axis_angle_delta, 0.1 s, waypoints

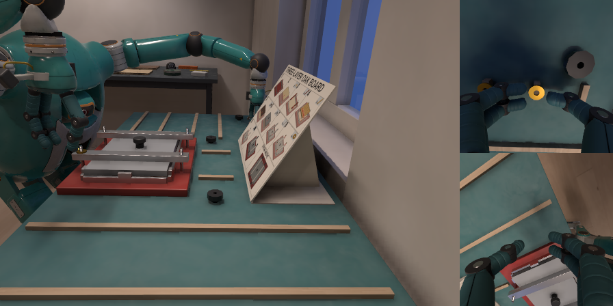R 469 -380 983, 0 -1 -100, -100 5 0, 36, tips 0 -27 145, 12 26 147, -12 26 147. L 631 362 838, 1 -1 -100, 38 -92 1, 26, tips 0 22 129, 12 -21 131, -12 -21 130. Base. Camera 927 -777 1178, -31 88 -36, 94 34 4

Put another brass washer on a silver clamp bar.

right position: -0.1 0.0 0.0; rotation: -0.21 0.07 -0.98 0.5; gripper: 3.5; thumb: 0.0 0.1 0.0; index: 0.0 0.0 0.0; middle: 0.0 -0.1 0.0
left position: 0.0 -0.1 -0.9; rotation: -0.30 0.31 0.90 0.5; thumb: 0.0 0.1 0.0; index: 0.0 0.1 0.0; middle: 0.0 -0.1 0.1
base: 0.0 0.0 0.0
